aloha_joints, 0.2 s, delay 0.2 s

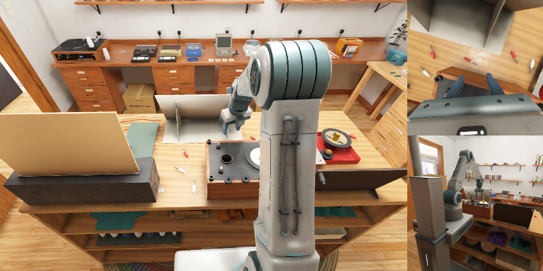R joints -2 29 -5 103 10 39 -29, 592 -2 175, 19 6 -98, 33 -94 1, 53. Torso joints 601. Base. Head -3 45. Camera -12 146 737, 71 -4 -70, -5 -100 0
[-0.035, 0.499, -0.085, 1.790, 0.170, 0.684, -0.501, 0.48, 0.601, 0.000, 0.000, 0.000, -0.051, 0.786]

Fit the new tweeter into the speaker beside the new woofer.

[-0.160, 0.534, 0.008, 1.740, 0.176, 0.666, -0.594, 0.48, 0.601, 0.000, 0.000, 0.000, -0.051, 0.786]
